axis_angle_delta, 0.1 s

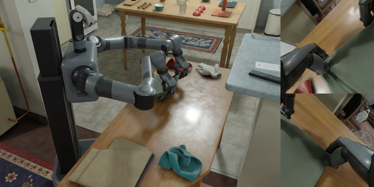R 520 -28 788, -24 14 -96, 82 -50 -28, 4, tips 18 42 121, 25 61 124, 6 62 124, -14 58 122. L 635 140 788, -21 16 -96, -76 59 27, 3, tips 19 -42 121, 25 -62 125, 6 -62 125, -13 -57 122. Base. Camera 230 -1277 1657, 9 82 -57, 99 -12 -1

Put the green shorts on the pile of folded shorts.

right position: -0.3 0.1 1.8; rotation: -0.58 -0.82 0.01 2.0; gripper: 0.0; thumb: 0.3 2.5 -1.2; index: -0.1 -1.8 -0.7; middle: 0.0 -0.9 -0.4; ring: 0.0 -0.2 0.0
left position: -0.3 0.2 1.7; rotation: -0.51 -0.86 0.04 1.6; gripper: 0.0; thumb: 0.3 -2.4 -1.2; index: -0.2 2.1 -0.8; middle: 0.0 0.9 -0.4; ring: 0.0 0.0 -0.1
base: 0.0 0.0 0.0
